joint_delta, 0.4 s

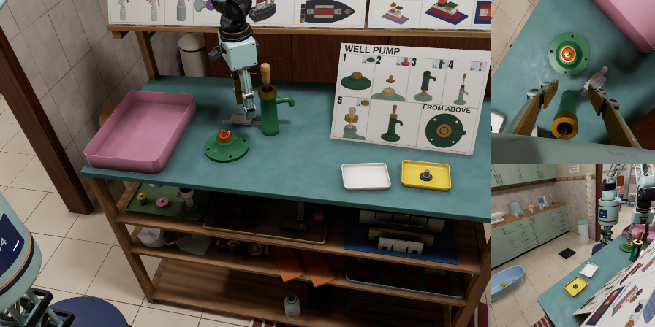R joints -47 52 91 0 36 16, 610 629 128, 0 0 -100, -53 85 0, 82. Torso joints 279. Base. Camera 981 -469 935, -25 69 -67, 96 25 -11

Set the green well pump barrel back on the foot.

R513534409500557501495 B500500500
